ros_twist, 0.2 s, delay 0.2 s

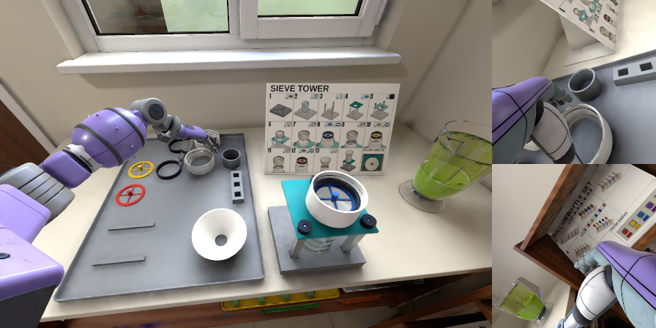R 264 -315 94, 98 21 0, 21 -98 0, 96, tips 15 -12 123, 21 106 124, 4 106 125, -13 107 122. L 572 388 56, 0 0 -100, -87 50 0, 96, tips 15 20 119, 21 -110 122, 4 -115 121, -12 -115 117. Base. Head 24 43. Camera 173 34 501, 66 30 -69, 41 -91 0

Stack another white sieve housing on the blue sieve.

right_twist: {linear: {x: 0.000, y: 0.000, z: 0.000}, angular: {x: 0.00, y: 0.00, z: 0.00}}
right_gripper: {position: 0.096}
right_thumb: {thumb_x: 0.000, thumb_y: 0.000, thumb_z: 0.000}
right_index: {index_x: 0.000, index_y: 0.000, index_z: 0.000}
right_middle: {middle_x: 0.000, middle_y: 0.000, middle_z: 0.000}
right_ring: {ring_x: 0.000, ring_y: 0.000, ring_z: 0.000}
left_twist: {linear: {x: 0.000, y: -0.002, z: -0.005}, angular: {x: 0.00, y: 0.00, z: 0.00}}
left_gripper: {position: 0.096}
left_thumb: {thumb_x: 0.000, thumb_y: 0.000, thumb_z: 0.000}
left_index: {index_x: 0.000, index_y: 0.000, index_z: 0.000}
left_middle: {middle_x: 0.000, middle_y: 0.000, middle_z: 0.000}
left_ring: {ring_x: 0.000, ring_y: 0.000, ring_z: 0.000}
cmd_vel: {linear: {x: 0.000, y: 0.000}, angular: {z: 0.00}}
head: {pan: 0.00, tilt: 0.00}
